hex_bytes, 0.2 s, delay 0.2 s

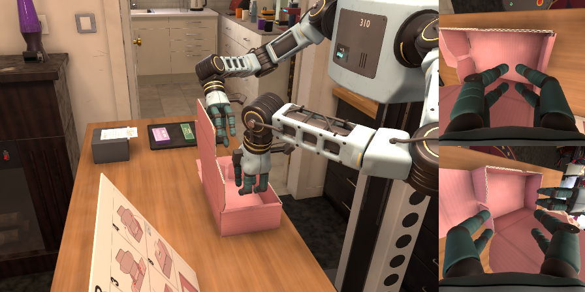R 15 426 890, 18 70 -69, 18 -71 -68, 69, tips 18 -43 131, 19 43 131, -19 43 131, -19 -43 131. L 73 466 713, -7 95 30, 24 31 -92, 9, tips 18 13 131, 19 -13 131, -19 -13 131, -19 13 131. Base. Camera 570, 1 45 89, 100 -1 0

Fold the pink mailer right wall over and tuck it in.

80F5A37907B57F38036068008008008008008008008008008008008007FE81991B800800800FFF8007E08008008258008008258008007DD800800800800
